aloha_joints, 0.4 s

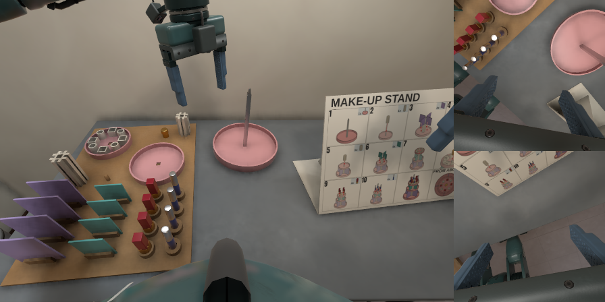R joints 129 79 -94 121 -64 115 -124, 305 -344 317, -1 0 -100, -15 -99 0, 110. L joints 114 18 -97 74 -61 95 -82, 486 49 297, -10 -9 -99, 66 -75 0, 89. Torso joints 317. Base. Camera 111 0 498, 71 0 -70, 0 -100 0
[1.986, 0.311, -1.693, 1.294, -1.057, 1.665, -1.426, 0.81, 2.255, 1.380, -1.642, 2.114, -1.117, 2.009, -2.160, 1.00, 0.317, 0.000, 0.000, 0.000]

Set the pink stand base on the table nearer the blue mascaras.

[1.966, 0.284, -1.711, 1.221, -1.020, 1.599, -1.177, 0.75, 2.396, 1.392, -1.786, 2.111, -1.115, 2.010, -2.182, 1.00, 0.318, 0.000, 0.000, 0.000]
